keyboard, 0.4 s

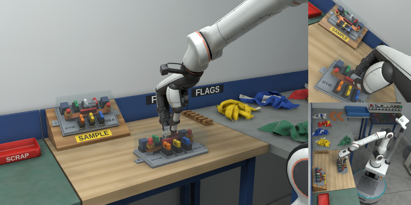R 44 319 915, -1 100 1, -48 -2 88, 7, tips 21 48 177, 33 76 179, 8 76 178, -14 61 79, -31 60 72. Base. Camera 415, 0 26 97, 100 2 0

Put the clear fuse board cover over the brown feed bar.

> a1 r10 z6 thumb 0 -6 0 index -1 5 0 middle 0 5 0
